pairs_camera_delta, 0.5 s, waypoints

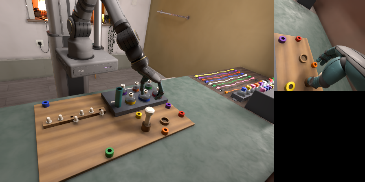R 50 12 586, -12 85 51, 93 28 -25, 44, tips 12 11 104, 17 67 106, 3 68 105. Base. Camera 1177, 13 -85 -51

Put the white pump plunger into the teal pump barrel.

position x=-1 y=+40 z=-45 rotation rx=-0.7 ry=+3.4 rz=+2.9 grip=+1 thumb thumb_x=+0 thumb_y=+0 thumb_z=+0 index index_x=+1 index_y=+1 index_z=+0 middle middle_x=+0 middle_y=+0 middle_z=+0 | base forward=+0 left=+0 turn_left=+0.0
